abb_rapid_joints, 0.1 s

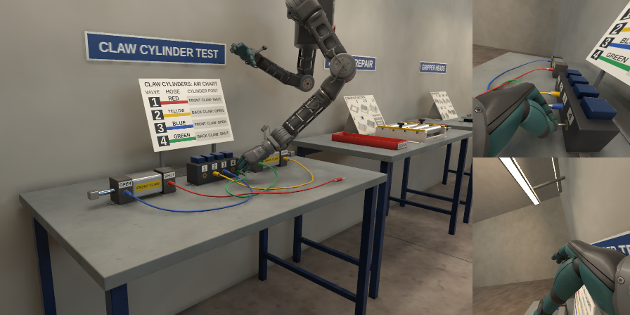R joints -1 15 -34 126 80 -49 -12, 300 118 520, -34 85 -41, 60 53 60, 96, tips 15 -12 123, 21 106 124, 4 106 125, -13 107 122. L joints -40 13 6 83 80 16 8, 253 419 50, 63 -24 -73, -35 -94 1, 0, tips 17 -39 123, 17 -55 124, 6 -43 71, -10 -40 63. Torso joints 663. Base. Camera -112 1824 413, 25 -94 -21, -97 -26 1
T_ROB_R: MoveAbsJ [-0.5,14.7,-34.2,125.8,80.1,-48.7,-12.3], vmax, fine, tool0;
T_ROB_R: g_MoveTo 96.0;
T_ROB_R: Set_thumb [15.0,-12.1,123.1];
T_ROB_R: Set_index [21.1,105.7,124.2];
T_ROB_R: Set_middle [4.0,106.4,125.3];
T_ROB_R: Set_ring [-12.5,106.7,121.6];
T_ROB_L: MoveAbsJ [-39.8,12.6,5.7,82.7,80.2,15.8,7.6], vmax, fine, tool0;
T_ROB_L: g_MoveTo 0.0;
T_ROB_L: Set_thumb [16.9,-39.3,122.9];
T_ROB_L: Set_index [16.5,-54.8,123.8];
T_ROB_L: Set_middle [6.2,-43.3,71.3];
T_ROB_L: Set_ring [-9.7,-40.4,63.1];
Set_torso [663.2];
Set_base [0.0,0.0,0.0];

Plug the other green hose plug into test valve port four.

T_ROB_R: MoveAbsJ [-0.5,14.6,-34.2,125.9,80.1,-48.7,-12.2], vmax, fine, tool0;
T_ROB_R: Set_thumb [14.9,-12.0,123.1];
T_ROB_R: Set_index [21.1,105.6,124.3];
T_ROB_R: Set_middle [3.9,106.3,125.3];
T_ROB_R: Set_ring [-12.6,106.7,121.6];
T_ROB_L: MoveAbsJ [-39.5,12.6,5.5,82.2,80.0,15.9,7.7], vmax, fine, tool0;
T_ROB_L: g_MoveTo 14.5;
T_ROB_L: Set_thumb [14.8,-25.0,124.0];
T_ROB_L: Set_index [14.9,-68.4,124.9];
T_ROB_L: Set_middle [6.2,-43.3,73.3];
T_ROB_L: Set_ring [-9.7,-40.4,65.6];
